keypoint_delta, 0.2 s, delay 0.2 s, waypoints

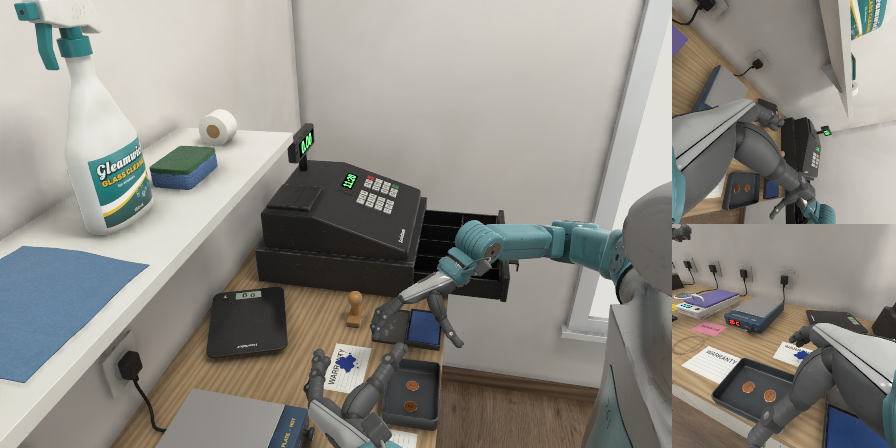R 123 649 699, -12 80 -58, -98 0 20, 96, tips 15 -30 112, 21 119 116, 4 123 115. L 11 454 467, 31 -17 94, 83 -43 -35, 96, tips 15 12 123, 21 -106 124, 4 -106 125. Camera 747, -2 49 87, 100 4 0

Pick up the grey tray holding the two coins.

R490555480500500499500500501t500505504i500490506m500491506 L501501501499500499499500500
